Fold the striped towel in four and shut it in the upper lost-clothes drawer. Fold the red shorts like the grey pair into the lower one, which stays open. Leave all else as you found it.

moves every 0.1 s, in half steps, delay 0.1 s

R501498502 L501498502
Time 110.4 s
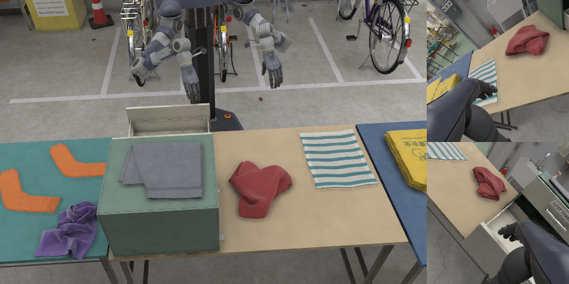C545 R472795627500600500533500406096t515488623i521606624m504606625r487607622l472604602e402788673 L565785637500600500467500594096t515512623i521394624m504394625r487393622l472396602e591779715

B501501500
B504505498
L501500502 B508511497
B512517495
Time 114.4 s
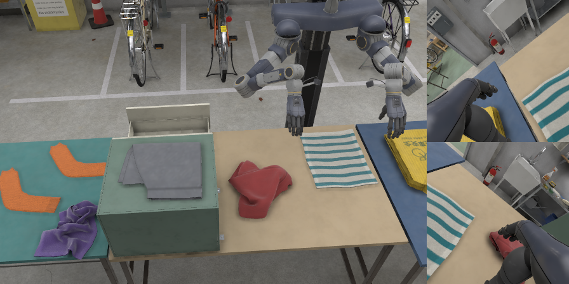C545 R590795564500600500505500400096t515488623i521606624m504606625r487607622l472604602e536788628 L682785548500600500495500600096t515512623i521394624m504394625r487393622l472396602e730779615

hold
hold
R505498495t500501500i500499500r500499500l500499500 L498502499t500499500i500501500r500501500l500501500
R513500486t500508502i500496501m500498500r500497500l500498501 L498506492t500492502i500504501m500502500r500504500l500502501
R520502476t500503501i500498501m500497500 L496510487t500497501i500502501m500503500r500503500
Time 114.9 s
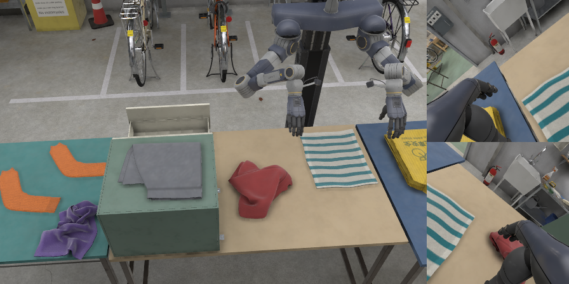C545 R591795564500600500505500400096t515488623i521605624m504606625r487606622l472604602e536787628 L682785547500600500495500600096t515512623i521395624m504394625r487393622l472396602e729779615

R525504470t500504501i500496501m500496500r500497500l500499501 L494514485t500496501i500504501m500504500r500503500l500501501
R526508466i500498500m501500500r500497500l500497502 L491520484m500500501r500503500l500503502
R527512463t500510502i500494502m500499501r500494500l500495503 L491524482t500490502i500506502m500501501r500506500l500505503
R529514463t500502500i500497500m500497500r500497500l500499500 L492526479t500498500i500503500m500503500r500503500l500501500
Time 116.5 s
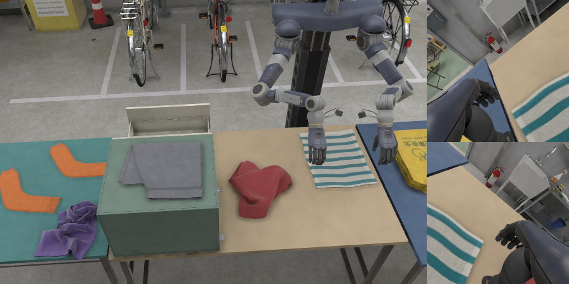C545 R612816532500600500506500400064t515506625i521586626m504585626r488584622l472586609e557788611 L676815530500600500494500600052t516483624i521417625m504415625r488416622l472414609e721789616

R516542475t500507500i500496500m500495500r500495500l500496500 L497550488t499502500i500504500m500505500r500505500l500504500
R513552473t500504500i500496500m500495500r500495500l500497500e523506494 L499556488m500505500r500505500l500504500
R514558475t500504500i500495500m500495500r500495500l500495500e523506494 L499558490t500496500i500505500m500505500r500505500l500505500
R513558478t500504500i500495500m500495500 L500556492i500504500m500505500
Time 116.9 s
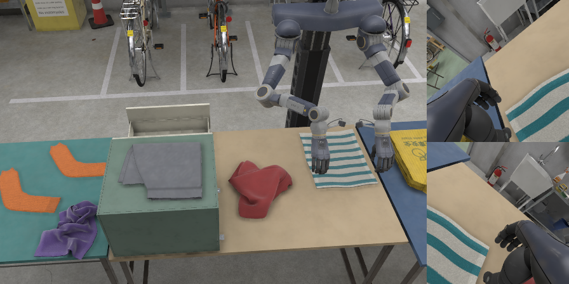C545 R614825526500600500506500400054t515513625i521582626m504580626r488579622l472581609e560789610 L675825528500600500494500600048t515484624i521422625m504421625r488421622l472419609e719792617

R510554483t500504500i500495500m500495500r500496500l500496500 L498552492t501492499i500505499m500502500r500504500l500503500
R509544489t500504500i500495500 L498542494t500498500i500502500m500502500r500502500
R504530493t500504500i500496500 L499530498t501489498i500507499m500503499
R501514498t500510498i500494499m500497499 L500514500t502476493i500514497m500508498
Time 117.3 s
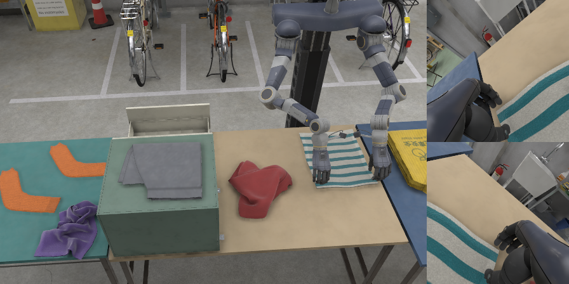C545 R617837522500600500506500400043t515517625i521576626m504574626r488574622l472576609e565791609 L675837525500600500494500600038t516478624i521427625m504425625r488426622l472423609e717796618

R500504500t501521495i500489498m500494498 Lt500496500i500502500m500501500
Rt499500500i501500500m499500500 Lt499509502i500494501
Ri500504501
Rt499489502i500506501
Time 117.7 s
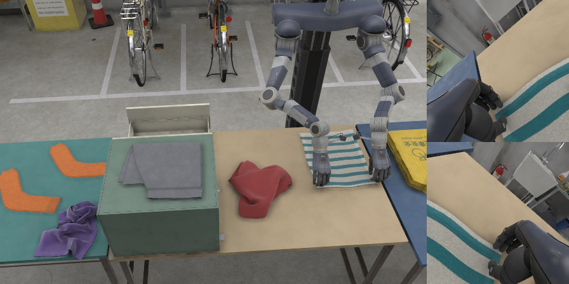C545 R617839521500600500506500400022t516531622i521567624m504570624r488574622l472576609e566792609 L675839525500600500494500600025t516470623i521432625m504428624r488426622l472424609e716796618

hold
R501496504
R502496506 L501496504t500501500
hold
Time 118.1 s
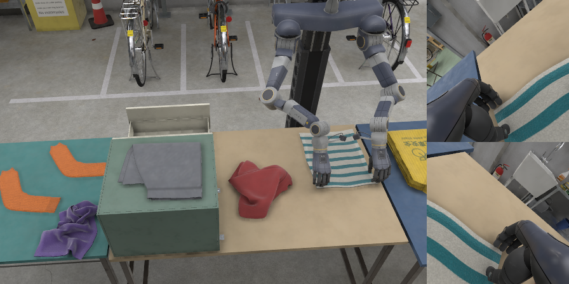C545 R617839521500600500506500400038t515521624i521573625m504573625r488574622l472576609e566792610 L675839525500600500494500600037t515479624i521427625m504427625r488426622l472424609e716796618

hold
R499498502
hold
R501504502 L499504502
R501512502 L499514502
R501518502 L501518502
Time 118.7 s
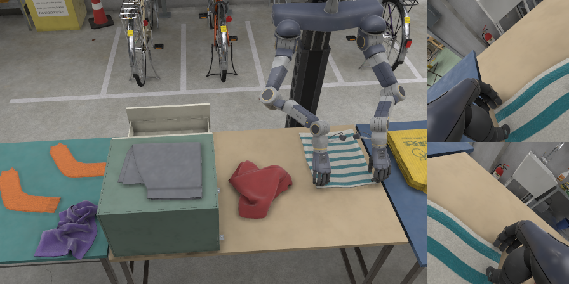C545 R617839521500600500506500400038t515520624i521573625m504573625r488574622l472576609e566792610 L675839525500600500494500600038t515480624i521427625m504427625r488426622l472424609e716796618

R500518500 L501518502
R500512500 L501514502
R501508502 L501510502e501494496
R501510502m501501500 L501510502e499496496
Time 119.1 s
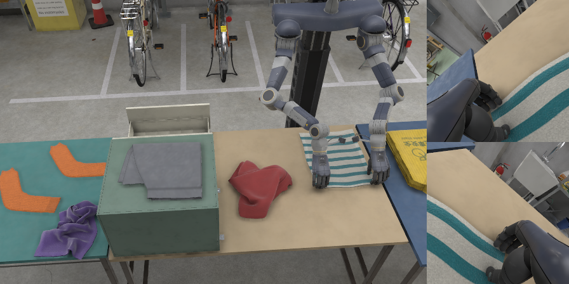C545 R617843521500600500506500400038t515520624i521573625m504573625r488574622l472576609e567793610 L675843525500600500494500600038t515480624i521427625m504427625r488426622l472424609e716798619

R501512502t501500501 L501512502m500500501
R501514502
R501514502502500499500 L501512502
Ri500501500
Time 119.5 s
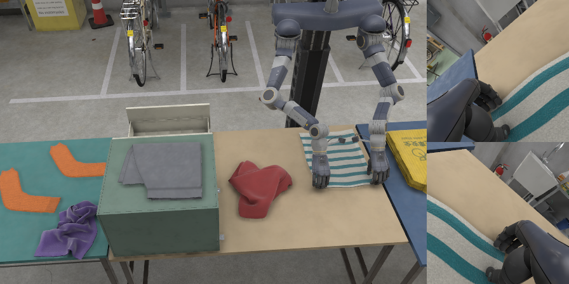C545 R617843521500600499506499400038t514520624i521573625m504573625r488574622l472576609e567793610 L675843525500600499494501600038t515479624i521427625m504427625r488426622l472424609e716797619

hold
hold
R499514504t501506499i500498500m500499500r500494500l500494500 Lt501494500i500502500m500502500r500506500l500506500
R500514506t502519496i500492499m500496499 L500512506t502479495i500510498m500506498
R500514508t504534489i500484496m500492498 L500512508t504463487i500519495m500510497
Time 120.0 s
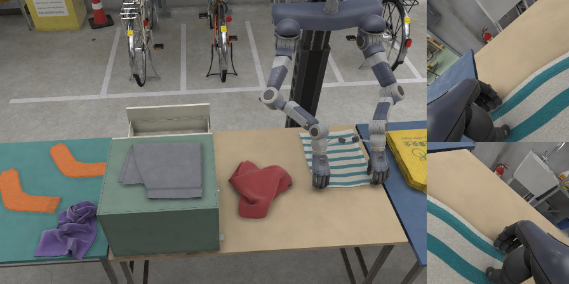C545 R617843521500600500506500400037t514521625i521573625m504573625r488573622l472575609e567793610 L675843525500600499494501600037t515480624i521427625m504427625r488427622l472425609e716797619

R498512509t505542481i500477493m500488497r500498500l501498500 L502512508t505458481i500523493m500513496r500504500l500504500
R498510509t504531484i500480494m500489497r500497500l500496500 L500508508t504471485i499518494m500511497r500505500l500505500
R499508511t503520489i499484495m500491498r500495500l500495500 L501506510t503479489i499516495m500508499r500505500l500506500
R499508513i499483495m500493499r500495500l500495500 L501508510t503480490i499517495m500507499r500505500l501505500
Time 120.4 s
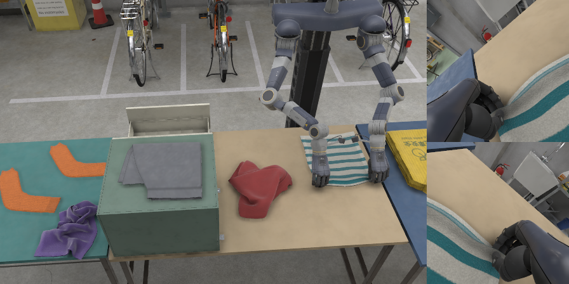C545 R617844522500600499506499400000t517547618i521562623m504563622r488567622l472569609e567794611 L675844526500600499494501600001t517454618i521438623m504439622r488434622l472432609e716798619

R499508511t503521489i499482494m500492499r500495500l500495500 L503508510t503481490m500507499r500505500l501505500
R498508509t502519490r500496500l500496500 L501508510t502483492r500505500l500504500
R498510509t503522488i499481493m500492497r500496500l500496500 L501510510i500517495m501507499r500504500l500504500
R499510511t502520489i498481493m500492497r500497500 L503510510t502484492l500503500
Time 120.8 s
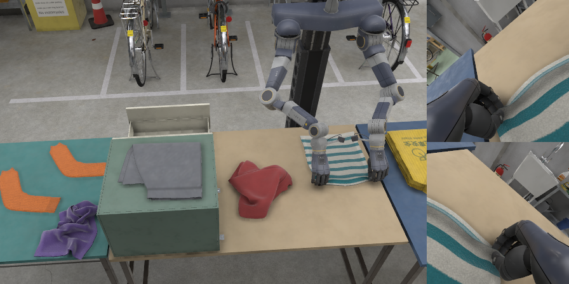C545 R617844523500600499506499400000t517547619i522562624m504561624r488561622l472563609e566795612 L675844527500600499494501600000t517454619i520438624m504441623r488440622l473438609e717799620

R499510511t503522488i498479493m500491497l500498500 L503510510t503479489i500520493m501508497r500502500
R498510509t503525485i498478491m500490496r500498500 L501510510t503474485i499523491m500510496r500502500l500502500
R496510509t504526484i499477490l500498500 Lt503473483i499524490
Rt504527483i500476490m501490496r500498500 L500510508t503472483m500511496r500502500l500502500
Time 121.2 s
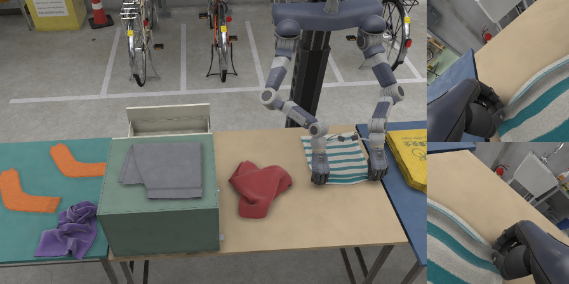C545 R617843524501600499506499400000t516547619i520562625m504559624r488558622l472560609e565795612 L675844528500600498494502600000t517454620i521438625m505441624r488443622l472441609e717799621

R496510507 L502510508i500525490
R496510507 L504510507
Rm501490496 L502512508t505471482m500511495r500502500l500501500
R498510507i503475490l500499500 L500512508t504471482i494524490m500512495l500502500
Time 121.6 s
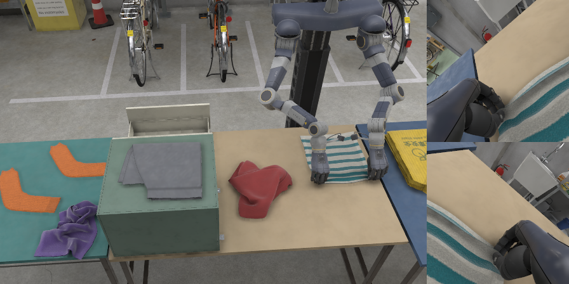C545 R617843525500600499506499400000t515547619i517562625m504559624r488556622l472558609e565796613 L675843529500600498494501600000t517453620i525440625m505443624r488445622l472443609e718799621

Rt506528483 Lt504471482r500502500
Rm501489496r500499500 L504510505t504470482m501513495r500502500l500502500
Lt505470481l500502500
Rt504529482i499474489l501499500 Li494522490r500502500
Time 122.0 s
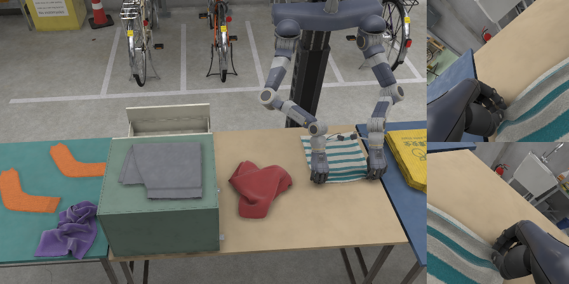C545 R617843525500600499506499400000t517547620i521562625m505559625r488556622l472557609e565796613 L674843529499600498495501600000t516452620i526443625m503443625r488447622l472445609e717800621

Rm500488495r500499500 Lt505470480i494523489m502514494
Ri499474489 Ll500501500
Rl500499500 Li496524488
Rr500499500 Lm500513494
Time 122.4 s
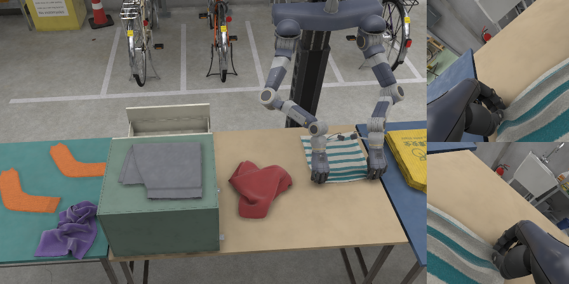C545 R617843525500600499506499400000t517547620i520562625m505558625r488554622l473556609e565796613 L674843529499600498495501600000t515452620i523442625m505444625r488449622l472447609e717800621

hold
R499508502 L505508503
R499502502 L505502503
R499492504i499473489e496490495 L505492505
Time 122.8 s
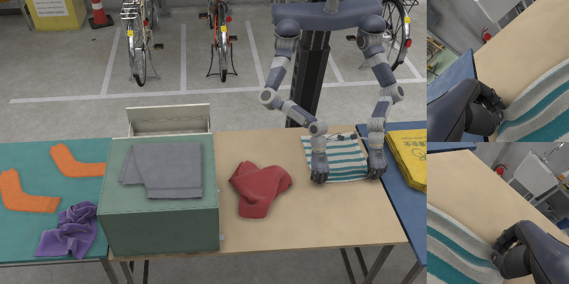C545 R617843525500600499506499400000t517547620i521562625m505558625r488554622l473556609e565796613 L674843529499600499494501600000t515452620i523442625m503443625r488449622l472447609e717800621

R497482505t504530481 L505482505
R498470507m500488494l500499500 L504470505t506469480
R498460509t504531481i499473488m500488494r500499500 L503460510
R497456513 L502454514i496525488
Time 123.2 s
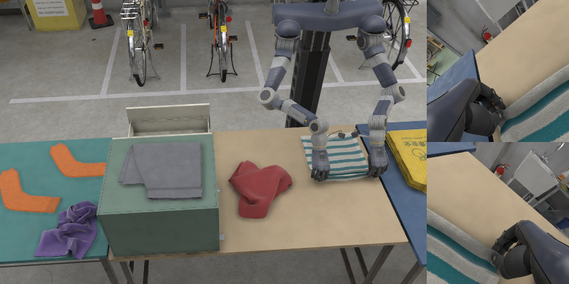C545 R617839526500600500506500400000t517546620i520561626m505558625r488554622l472555609e564794612 L675839530500600500494500600000t515452620i523442625m503443625r488449622l472447609e718799621

R497452518 L500452516
R497450519t504531480 L500450521r500501500e512484492
R498448521m500487494 L500450523
R499458519 L501458518
